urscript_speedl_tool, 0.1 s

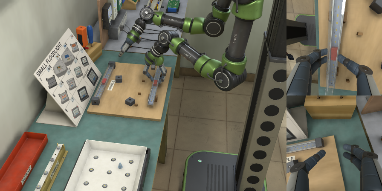R -115 970 1691, -50 85 15, 29 0 96, 44, tips 0 -31 145, 12 30 146, -12 30 146. L 55 989 1453, 6 100 -1, -98 7 18, 20, tips 0 15 142, 12 -22 147, -12 -22 147. Base. Camera 1062, 0 60 80, 100 0 0

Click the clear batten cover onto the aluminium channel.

speedl(in_tool([0.000, 0.000, 0.000, 0.00, 0.00, 0.00]), a=5) # right
rq_move(165) # right
set_thumb([0.000, 0.000, 0.000]) # right
set_index([0.000, 0.000, 0.000]) # right
set_middle([0.000, 0.000, 0.000]) # right
speedl(in_tool([0.001, -0.005, -0.029, 0.00, 0.00, 0.00]), a=5) # left
rq_move(245) # left
set_thumb([0.000, 0.000, 0.000]) # left
set_index([0.000, 0.000, 0.000]) # left
set_middle([0.000, 0.000, 0.000]) # left
set_base([0.000, 0.000, 0.00])
